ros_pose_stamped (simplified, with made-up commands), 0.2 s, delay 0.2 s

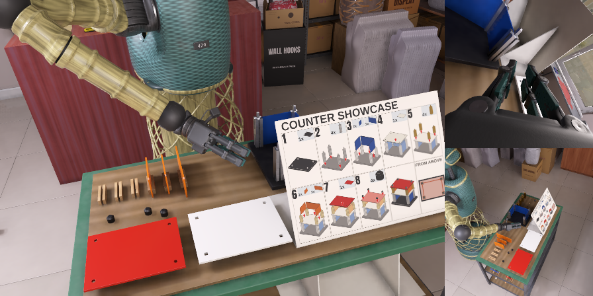R 711 -95 901, 75 57 -33, 65 -54 53, 21. Camera 1474 -425 1491, -78 29 -56, 39 92 -8
pose: {position: {x: 0.7108, y: -0.0951, z: 0.9007}, orientation: {x: -0.661, y: -0.479, z: -0.578, w: 0.014}}
gripper: {position: 0.0210}

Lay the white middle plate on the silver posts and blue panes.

pose: {position: {x: 0.7257, y: -0.1166, z: 0.8907}, orientation: {x: -0.661, y: -0.487, z: -0.554, w: -0.140}}
